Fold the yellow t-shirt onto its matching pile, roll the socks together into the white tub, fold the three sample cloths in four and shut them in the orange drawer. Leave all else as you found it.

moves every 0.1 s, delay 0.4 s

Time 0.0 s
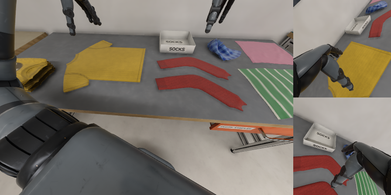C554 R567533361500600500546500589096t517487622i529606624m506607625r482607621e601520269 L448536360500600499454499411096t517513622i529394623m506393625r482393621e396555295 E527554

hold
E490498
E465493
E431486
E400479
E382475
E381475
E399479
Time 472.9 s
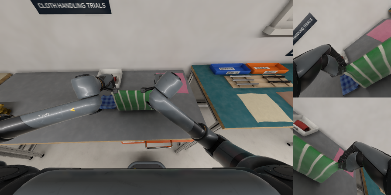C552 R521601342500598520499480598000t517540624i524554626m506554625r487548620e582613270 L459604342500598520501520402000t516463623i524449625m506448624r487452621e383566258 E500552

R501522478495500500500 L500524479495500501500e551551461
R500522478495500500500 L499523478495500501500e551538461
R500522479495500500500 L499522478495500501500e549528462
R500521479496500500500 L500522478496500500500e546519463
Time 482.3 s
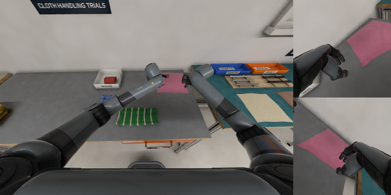C552 R581630385500600502499498600029t517524624i526569625m506569624r485570621e608595273 L520632387499600502501502400029t517476624i526431624m506430624r485430621e454593297 E500552

R515499512 L520500511e531471502
R508499507 L511499507
R502499502 L504500502501500499500
hold
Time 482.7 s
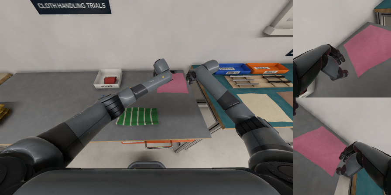C552 R591630393500600500499500600029t517524624i526569625m506569624r485570621e607590279 L532632394500600500501500400029t517476624i526431624m506430624r485430621e471582301 E500552

hold
hold
hold
R501501500
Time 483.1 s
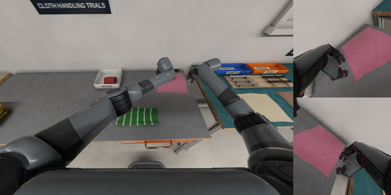C552 R594630395499600499499501600029t517524624i526569625m506569624r485570621e605588282 L536631397500600500501500400029t517476624i526431624m506430624r485430621e480574301 E500552

L500499499
hold
hold
hold
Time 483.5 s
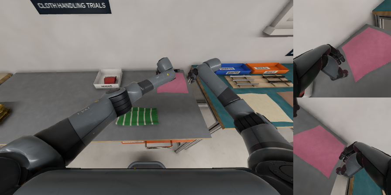C552 R594630395500600500499500600029t517524624i526569625m506569624r485570621e606588282 L536632397500600500501500400029t517476624i526431624m506430624r485430621e480574301 E500552

hold
R500502500 L500502500
R500507500e501507500 L500508500e501507500
R500515500e501515500 L500515500e500516500
R500522500e501521500 L500522500e501521500
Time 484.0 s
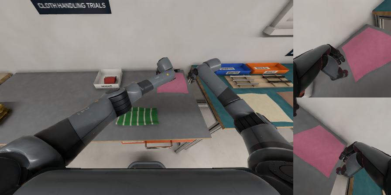C552 R594630395500600500499500600029t517524624i526569625m506569624r485570621e606588282 L536631397500600500501500400029t517476624i526431624m506430624r485430621e479574301 E500552

R500527500e499523499 L500527500e503521498
R500525500e499522499 L500524500e503520499
R500520500e500520500 L500519500e501520500
R500518499e501520500 L500519500e500520500
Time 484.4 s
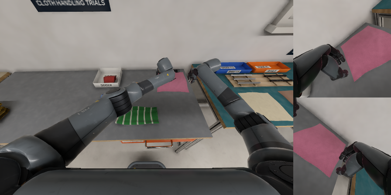C552 R594630396500600500499500600029t517524624i526569625m506569624r485570621e606587282 L536632397500600500501500400029t517476624i526431624m506430624r485430621e480573301 E500552

R500520499e500521500 L500520499e500521500
R500520500e500520500 L500520500e500520500
R500520500e500520500 L500520500e500519500
R500516500e501518500 L500516500e498519501
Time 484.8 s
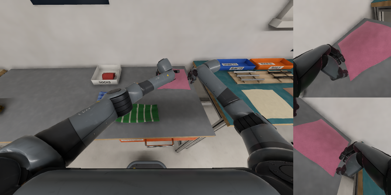C552 R594632396500600500499500600029t517524624i526569625m506569624r485570621e605587282 L536633397500600500501500400029t517476624i526431624m506430624r485430621e480573301 E500552

R500509500e502514501 L500508500e496515502
hold
hold
hold
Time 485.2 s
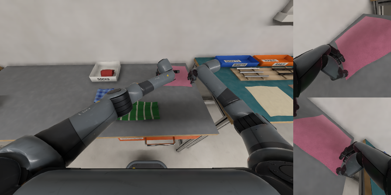C552 R594632395500600500499500600029t517524624i526569625m506569624r485570621e605588282 L536633397500600500501500400029t517476624i526431624m506430624r485430621e480574301 E500552

hold
hold
R499502500 L500503500
R499504501 L500505500
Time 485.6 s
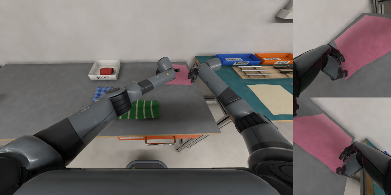C552 R594630396500600500499500600029t517524624i526569625m506569624r485570621e606588282 L536631397500600500501500400029t517476624i526431624m506430624r485430621e480574301 E500552

R499505501 L500506500
R499506502 L500507501e504496500
R499506502 L500507501499500500500e505494499
R499504501501500499500 L499505501e505496499
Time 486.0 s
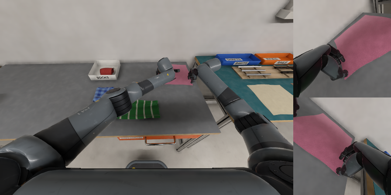C552 R594630396500600500499500600029t517524624i526569625m506569624r485570621e606588282 L536632397500600500501500400029t517476624i526431624m506430624r485430621e480574301 E500552

R499502500 L500503500500500500500e503499499
hold
R500500500
hold
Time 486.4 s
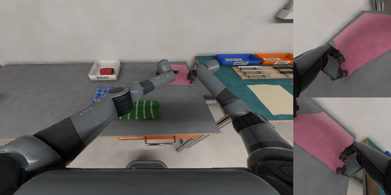C552 R594633396500600500499500600029t517524624i526569625m506569624r485570621e605588283 L536635397500600500501500400029t517476624i526431624m506430624r485430621e482573301 E500552

hold
R500502500 L500502500
R500505500 L500505500
R500507500 L500506500
R500507500 L500507499
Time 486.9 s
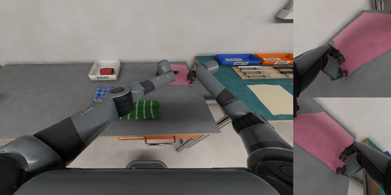C552 R593634396501600500499500600029t517524624i526569625m506569624r485570621e605589283 L536636397500600500501500400029t517476624i526431624m506430624r485430621e483573300 E500552

R500506499 L500507499
R500507499 L500508500
L500507500
L500506501
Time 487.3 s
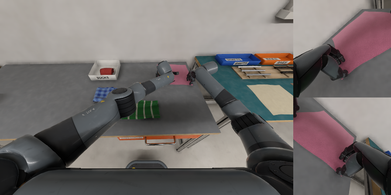C552 R593635397500600501499499600029t517524624i526569625m506569624r485570621e604589283 L536638397500600500501500400029t517476624i526431624m506430624r485430621e485573299 E500552

L500505501
hold
R500506500 Lt500502501m500500501
Rt501499500i500501499 Li500499501
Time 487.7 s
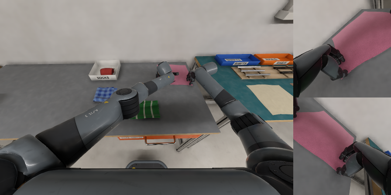C552 R594636397500600501499499600028t516525623i526569625m506569624r485570621e604590284 L536638398500600500501500400028t517475623i526431624m506430624r485430621e489572299 E500552

hold
R500505500i500501500
hold
Rt501500500i500502500r500498500 Lt500502500i500499499
